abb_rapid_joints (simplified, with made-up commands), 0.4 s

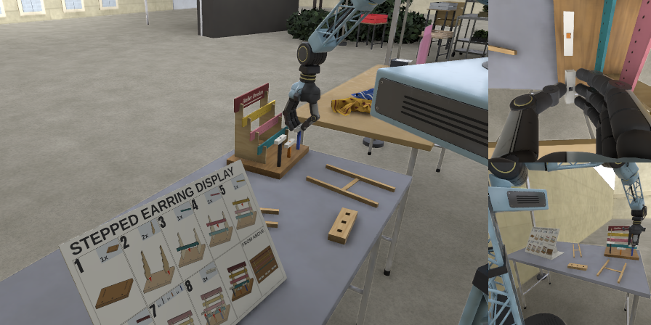R joints 21 78 22 61 -28 42 -29, 905 -129 132, 6 5 -100, 84 54 8, 15, tips 0 -18 174, 30 20 179, 0 20 179, -30 21 179. Torso joints 796. Base. Camera -296 690 662, 81 -39 -44, -43 -90 1
MoveAbsJ [21.0,78.0,22.5,61.2,-27.6,42.5,-28.6], v10, fine, tool0;
g_MoveTo 14.7;
Set_thumb [0.0,-17.5,173.9];
Set_index [30.3,19.8,179.3];
Set_middle [0.0,20.4,178.8];
Set_ring [-30.3,21.1,178.9];
Set_torso [796.1];
Set_base [0.0,0.0,0.0];

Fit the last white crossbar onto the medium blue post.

MoveAbsJ [21.0,76.0,22.2,62.4,-27.4,44.2,-28.7], v60, fine, tool0;
g_MoveTo 27.9;
Set_thumb [0.0,-25.8,175.0];
Set_index [30.3,24.6,178.5];
Set_middle [0.0,24.5,177.8];
Set_ring [-30.3,25.5,178.0];
